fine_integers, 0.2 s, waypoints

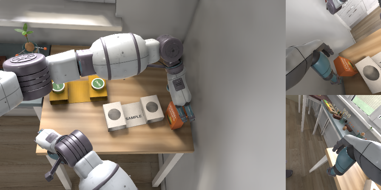R 324 63 56, 1 -1 -100, 39 92 0, 74, tips 22 11 153, 30 105 154, 6 106 154. L 629 -329 149, 19 -28 -94, 82 57 0, 102, tips 21 4 153, 30 -119 155, 6 -119 154. Base. Camera 74 -228 1051, 52 5 -86, 29 -95 12
32440,6335,5595,6317,30703,-76,7446,2170,1084,15319,3009,10545,15438,628,10595,15448,62907,-32910,14871,13074,25079,-2343,10242,2130,376,15317,2996,-11883,15501,560,-11927,15435,0,0,0

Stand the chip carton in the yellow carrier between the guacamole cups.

32467,6314,5621,6317,30705,-76,7498,2158,1031,15313,3017,10480,15439,625,10649,15443,62630,-32717,10499,13076,25085,-2334,9509,2142,-191,15354,2998,-11476,15469,561,-11731,15435,-19,-26,-2
